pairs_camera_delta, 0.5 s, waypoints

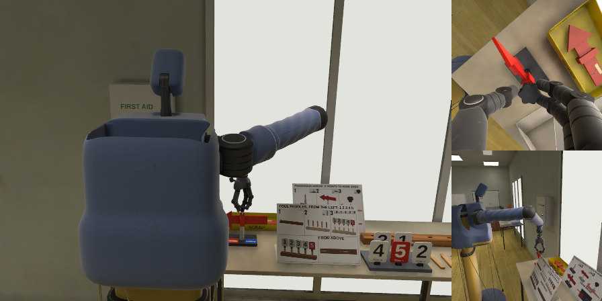R 87 310 2089, -1 97 26, 68 -18 71, 29, tips 0 -25 176, 15 26 177, -15 28 178. Base. Camera 1040, 1 -97 -25

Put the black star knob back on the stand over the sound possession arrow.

position x=+0 y=+11 z=+3 grip=-15 thumb thumb_x=+0 thumb_y=+12 thumb_z=-4 index index_x=+0 index_y=-9 index_z=-2 middle middle_x=+0 middle_y=-11 middle_z=-3 | base forward=+0 left=+0 turn_left=+0.0
